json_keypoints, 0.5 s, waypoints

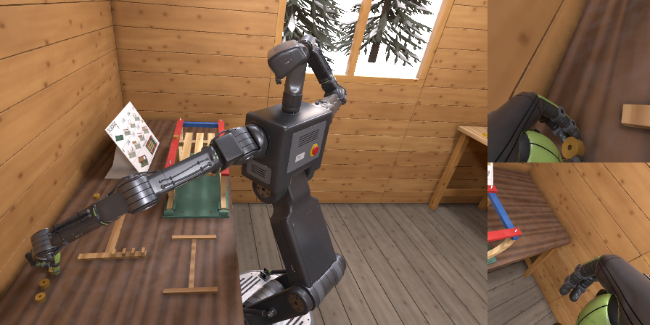R 360 -401 479, 0 0 -100, 98 -18 0, 34, tips 15 22 125, 24 71 126, 6 72 126, -10 40 66, -22 39 60. L 357 722 16, 0 1 -100, -100 -5 0, 18, tips 15 -29 124, 24 -61 126, 6 -64 126, -10 -40 61, -21 -40 55. Base. Camera -521 816 831, 59 -65 -48, -71 -70 7
{"right": {"points": [359.6, -401.1, 599.4, 332.9, -396.5, 479.4, 386.2, -406.0, 479.4], "thumb": [15.2, 22.2, 124.7], "index": [24.1, 71.1, 125.9], "middle": [6.0, 71.6, 125.5], "ring": [-9.8, 40.0, 65.9], "little": [-21.5, 38.8, 59.8]}, "left": {"points": [356.6, 721.1, 136.2, 338.0, 720.7, 16.1, 376.2, 722.8, 16.3], "thumb": [15.1, -28.9, 124.3], "index": [24.0, -60.7, 125.8], "middle": [5.9, -63.5, 125.7], "ring": [-9.6, -40.0, 60.5], "little": [-21.0, -39.5, 54.8]}, "base": [0.0, 0.0, 0.000]}

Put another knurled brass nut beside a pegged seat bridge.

{"right": {"points": [359.8, -400.9, 599.4, 332.9, -396.1, 479.4, 386.7, -405.8, 479.4], "thumb": [15.2, 22.0, 124.7], "index": [24.1, 71.5, 125.9], "middle": [5.9, 71.3, 125.6], "ring": [-9.9, 39.9, 65.9], "little": [-21.1, 38.7, 59.3]}, "left": {"points": [357.0, 721.8, 190.7, 345.9, 721.8, 70.7, 369.1, 723.1, 70.7], "thumb": [16.1, -39.9, 122.3], "index": [23.2, -56.2, 124.6], "middle": [6.2, -57.5, 122.8], "ring": [-10.5, -41.2, 56.9], "little": [-21.2, -41.5, 50.8]}, "base": [0.1, -0.2, 0.000]}
